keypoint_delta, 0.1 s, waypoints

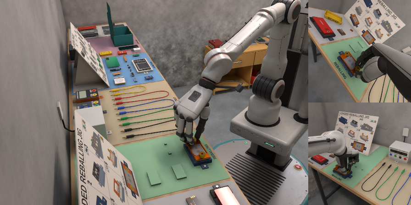R 121 672 825, -1 100 -1, -77 -2 -64, 19, tips 21 46 176, 34 86 178, 9 86 178, -14 57 94, -30 55 85. Base. Camera 721, -2 53 85, 100 4 0

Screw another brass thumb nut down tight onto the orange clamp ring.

R501500501496500495503500501t500502500i500499500m500497500r500501499l500500500 B500500500
